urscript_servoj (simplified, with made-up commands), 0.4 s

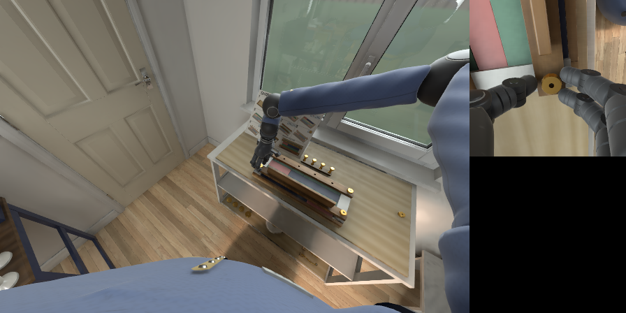R joints 96 20 -114 107 -67 -1 31, 675 -6 831, 0 1 -100, -81 58 1, 27, tips 0 -24 176, 15 24 178, -15 25 178. Torso joints 705. Base. Camera 133 14 1517, 63 15 -76, 23 -97 0
servoj([1.6799, 0.3528, -1.9857, 1.8738, -1.1755, -0.0125, 0.5492])
rq_move(211)
set_thumb([0.000, -0.024, 0.176])
set_index([0.015, 0.024, 0.178])
set_middle([-0.015, 0.025, 0.178])
set_torso([0.705])
set_base([0.000, 0.000, 0.0000])

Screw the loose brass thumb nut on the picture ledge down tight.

servoj([1.7416, 0.3197, -2.0726, 1.8793, -1.0910, 0.0235, -0.2201])
rq_move(226)
set_thumb([0.000, -0.019, 0.176])
set_index([0.015, 0.019, 0.178])
set_middle([-0.015, 0.019, 0.178])
